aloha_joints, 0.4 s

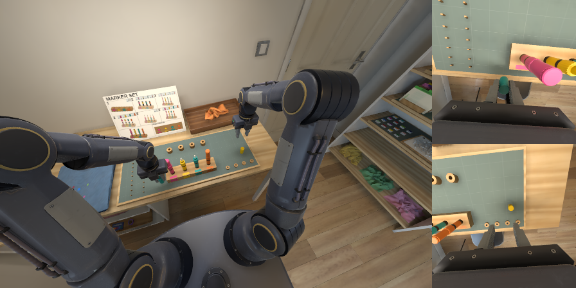R joints -17 28 -29 95 -8 58 -5, 475 -284 208, 0 0 -100, 0 -100 0, 40. L joints -21 32 -13 117 -20 38 27, 390 152 121, -3 0 -100, 1 -100 0, 21. Torso joints 552. Base. Camera 45 -21 758, 59 -17 -79, -28 -96 0
[-0.368, 0.560, -0.232, 2.041, -0.356, 0.670, 0.471, 0.19, -0.293, 0.487, -0.505, 1.652, -0.142, 1.005, -0.087, 0.37, 0.552, 0.000, 0.000, 0.000]

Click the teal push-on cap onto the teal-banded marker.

[-0.476, 0.551, -0.139, 1.738, -0.222, 1.135, 0.505, 0.14, -0.292, 0.488, -0.505, 1.651, -0.141, 1.005, -0.088, 0.37, 0.552, 0.000, 0.000, 0.000]
